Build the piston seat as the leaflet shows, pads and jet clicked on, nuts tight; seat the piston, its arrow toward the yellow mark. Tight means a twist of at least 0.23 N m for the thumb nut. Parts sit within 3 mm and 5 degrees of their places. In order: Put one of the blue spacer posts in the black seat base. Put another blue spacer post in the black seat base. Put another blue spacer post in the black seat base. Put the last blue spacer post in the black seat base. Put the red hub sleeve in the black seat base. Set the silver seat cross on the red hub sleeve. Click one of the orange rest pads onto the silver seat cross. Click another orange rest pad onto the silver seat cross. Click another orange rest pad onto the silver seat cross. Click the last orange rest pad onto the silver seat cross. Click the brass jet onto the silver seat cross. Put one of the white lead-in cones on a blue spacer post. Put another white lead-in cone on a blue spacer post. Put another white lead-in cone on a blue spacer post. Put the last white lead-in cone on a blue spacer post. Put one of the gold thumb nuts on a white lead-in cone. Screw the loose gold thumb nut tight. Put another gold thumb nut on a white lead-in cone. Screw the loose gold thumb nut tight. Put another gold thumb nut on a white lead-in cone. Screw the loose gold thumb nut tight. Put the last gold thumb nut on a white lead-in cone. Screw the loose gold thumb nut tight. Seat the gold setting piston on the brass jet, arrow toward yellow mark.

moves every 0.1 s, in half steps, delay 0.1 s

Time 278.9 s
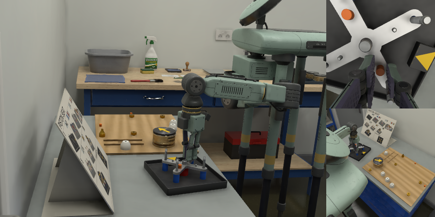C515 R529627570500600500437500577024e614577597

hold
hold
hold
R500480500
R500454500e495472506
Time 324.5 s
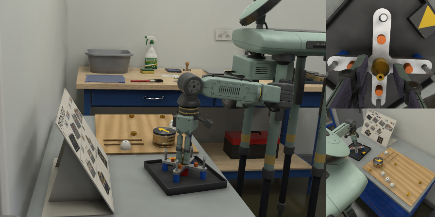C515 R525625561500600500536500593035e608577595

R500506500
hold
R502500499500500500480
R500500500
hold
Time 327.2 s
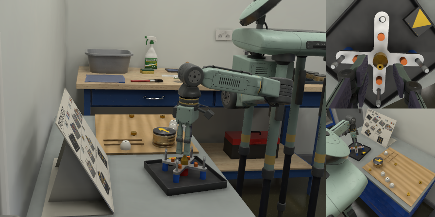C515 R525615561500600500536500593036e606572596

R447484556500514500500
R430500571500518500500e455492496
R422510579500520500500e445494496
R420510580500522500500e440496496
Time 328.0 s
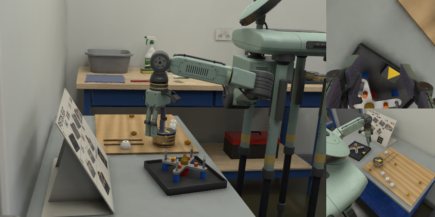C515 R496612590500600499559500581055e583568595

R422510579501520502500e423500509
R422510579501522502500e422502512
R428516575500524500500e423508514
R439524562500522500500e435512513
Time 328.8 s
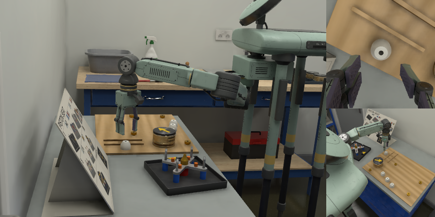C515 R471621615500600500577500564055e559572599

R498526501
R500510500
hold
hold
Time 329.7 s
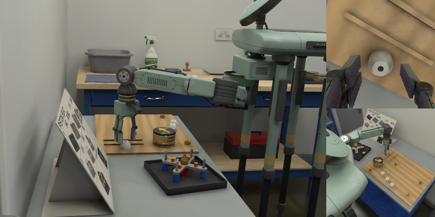C515 R470632617500600500577500564055e558577597

R500532500e500510497
R500520500
R500508500
R500504500
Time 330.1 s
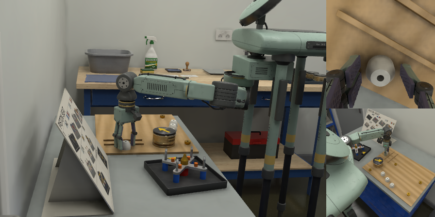C515 R470636616500600500577500564055e559579597

hold
R500500500500500500473
hold
hold
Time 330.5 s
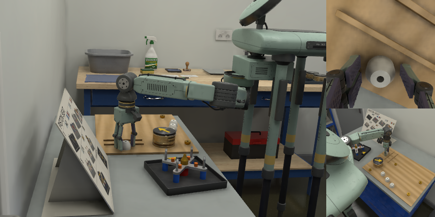C515 R470637617500600500577500564053e558579597

hold
hold
hold
hold
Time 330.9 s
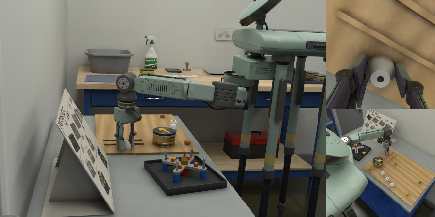C515 R470636617500600500577500564038e558579597

hold
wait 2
R500482500
R500458500
R502428499e501464509
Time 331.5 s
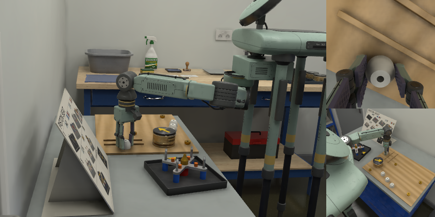C515 R470633616500600500577500564038e559577597

R502410496e499454513
R509412486e507460510
R520426473500496500500e518468504
R531450458500484500500e533474498
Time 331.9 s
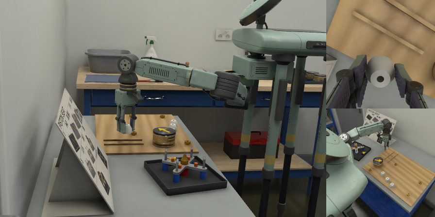C515 R472617615500600500577500564038e559571599

R539466445500472500500e542480494
R553482430499464498500e555488490
R560486417499462498500e562492490
R566488410500462500500e563498489
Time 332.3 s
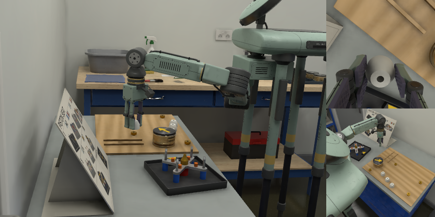C515 R481611602500600500562500578038e568567598

R566488410500462500500e561496493
R566490410500462500500e558494495
R564490411499464498500e550494498
R562488415499464498500e544494500
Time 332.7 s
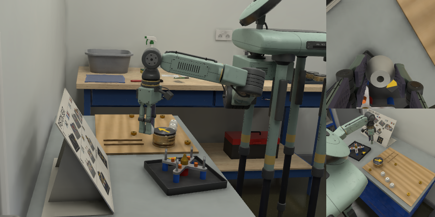C515 R495609584500600500539500592038e581566596

R557490422500468500500e537496500
R546492437500474500500e528496502
R529496459500482500500
R513498481
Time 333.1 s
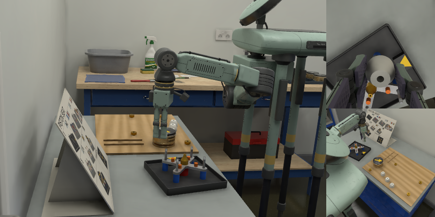C515 R506607569500600500517500598038e590565596

R504498495499498498500
hold
R500500500
R502504499
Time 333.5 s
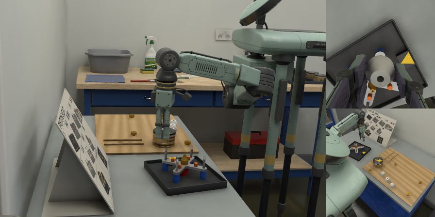C515 R506606568500600500516500599038e590565597

R507520500
R514536499
R516546498
R510542497
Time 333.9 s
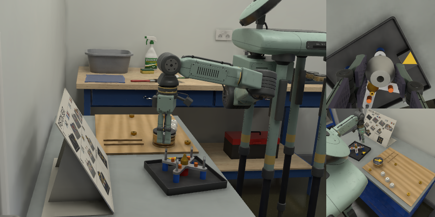C515 R509613568500600500516500599038e593568595

R504534499e510512497
R500524500e507504500
R500512500
hold
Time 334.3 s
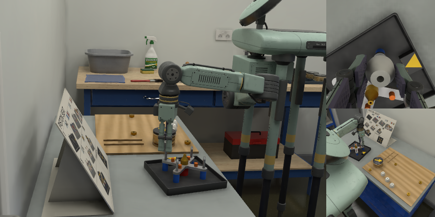C515 R509618568500600500516500599038e594570595

hold
hold
R500516500
R500532500
R500540500
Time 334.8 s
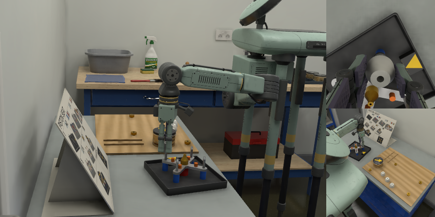C515 R509620568500600500516500599038e594572594

R500532500
R500524500
R500514500500500500515
hold
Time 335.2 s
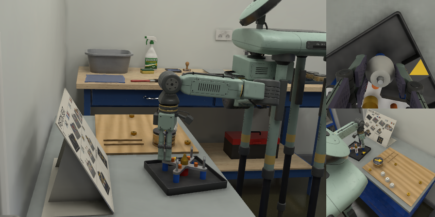C515 R509626568500600500516500599038e595575594

R500502500
hold
hold
hold
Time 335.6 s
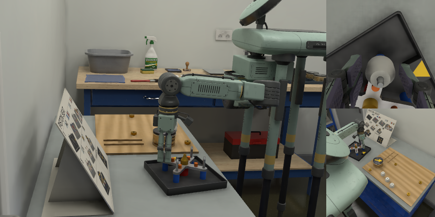C515 R509627568500600500516500599053e595575594

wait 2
R500478500
R500454500e496472508
R501430504e494460512
R501420512500500500503e495458514
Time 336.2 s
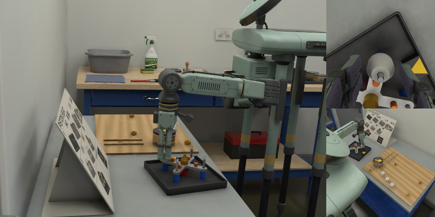C515 R509622568500600500516500599053e595573594

R502432533500496500503
R504458559500490500500
R507486589500486500500e525480511
R509500607500484500500e528478512
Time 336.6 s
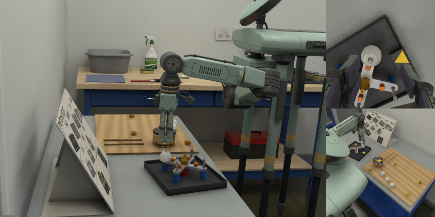C515 R510609576500600500512501599056e597565597

R510508619502482499500
R508510620503482500500e513508498
R510510619503482500500e508512497
R509508617502484499500e501498502
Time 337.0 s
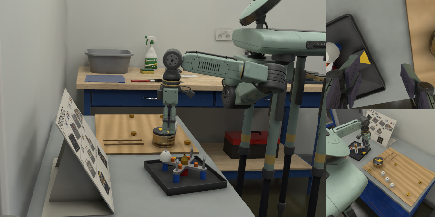C515 R511610600500600499500501600056e601564598

R509508622502482499500
R509510622503482500500e482506496
R509510617503482500500e475506493
R510510619503484500500e461510491
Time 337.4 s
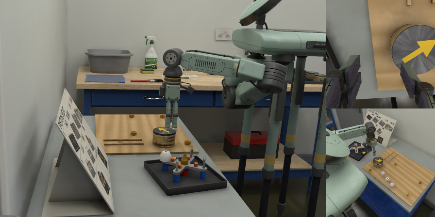C515 R513612621500600499489501599056e600562599

R510508619502484499500e451504494
R510508619502484499500e437512491
R506508614502484499500e429504497
R506508607503484500500e426506500
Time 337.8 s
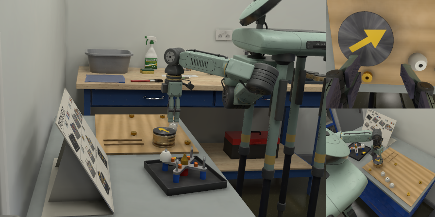C515 R515614648500600499476501597056e586563597

R506506587503486500500e431512501
R505504561503490500500e450508502
R501502529
hold
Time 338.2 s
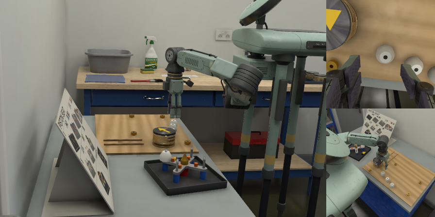C515 R516615664500600499468501595056e576564598

hold
hold
R500514500
R500528500
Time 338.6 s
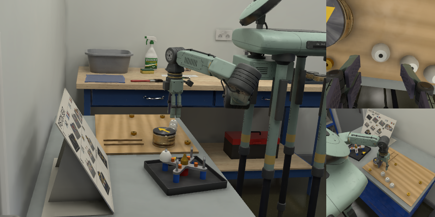C515 R516615664500600500468500595056e576564597

R501542502
R501546502
R501542502
R500532500
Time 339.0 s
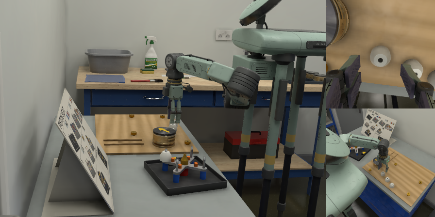C515 R516623665500600500468500595056e575567596

R500516500
hold
hold
hold
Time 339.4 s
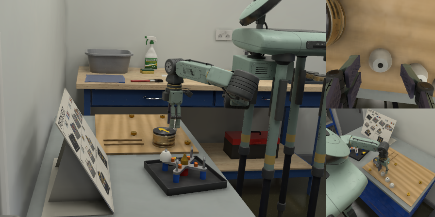C515 R516627665500600500468500595056e575569596

R500514500
R500530500e499506498
R500540500e496510498
R500542500e496512498
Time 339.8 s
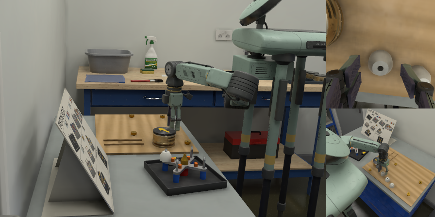C515 R516632665500600500468500595056e574570596

R500532500
R500518500
R500506500
hold
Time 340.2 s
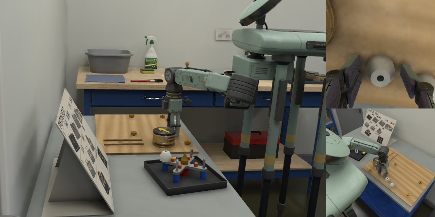C515 R516636665500600500468500595056e574572595

R500502500
R500502500500500500472
hold
hold
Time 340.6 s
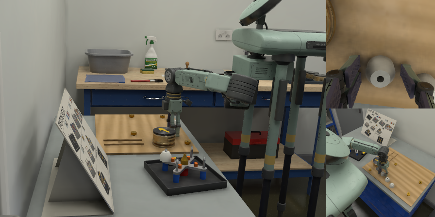C515 R516637665500600500468500595053e574572595

hold
hold
hold
hold
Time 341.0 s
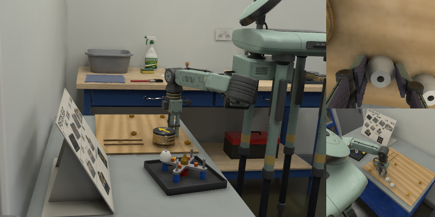C515 R516637665500600500468500595039e574572595

hold
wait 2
R500478500
R500456500
R502426499
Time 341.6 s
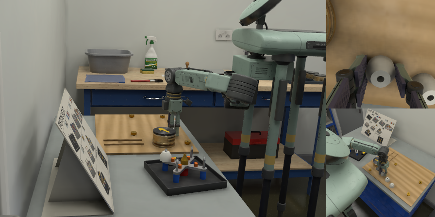C515 R516634665500600500468500595038e574571595

R501408494
R504408475502498499500e530472508
R506424451500494497500
R511450423499486498500
